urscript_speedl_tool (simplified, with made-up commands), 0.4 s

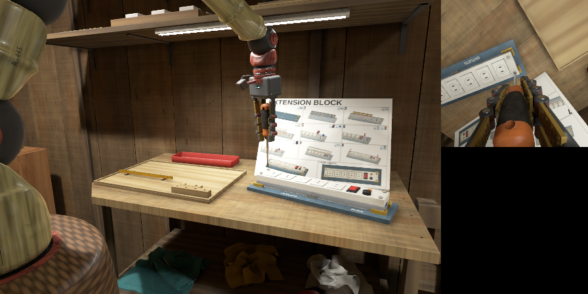R 143 163 909, 8 99 8, -53 -2 85, 27. Base. Camera 1130, 0 21 98, 100 2 0

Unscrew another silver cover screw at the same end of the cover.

speedl(in_tool([0.000, -0.002, 0.011, 0.00, 0.00, 0.03]), a=5)
rq_move(255)
set_base([0.000, 0.000, 0.000])
